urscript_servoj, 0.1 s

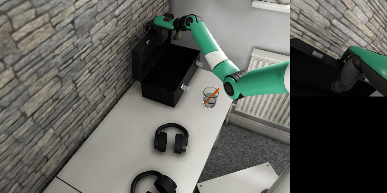R joints 82 35 75 36 -49 -36, 319 -798 312, 31 -43 -85, 50 -68 53, 57, tips 21 5 153, 22 111 154, 9 54 92. Camera 590 283 1035, -11 -67 -74, -96 25 -9
servoj([1.4341, 0.6130, 1.3030, 0.6264, -0.8611, -0.6363])
rq_move(133)
set_thumb([0.021, 0.005, 0.153])
set_index([0.022, 0.111, 0.154])
set_middle([0.009, 0.054, 0.092])

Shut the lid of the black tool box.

servoj([1.4418, 0.5953, 1.3243, 0.6320, -0.8695, -0.6392])
rq_move(132)
set_middle([0.009, 0.054, 0.093])
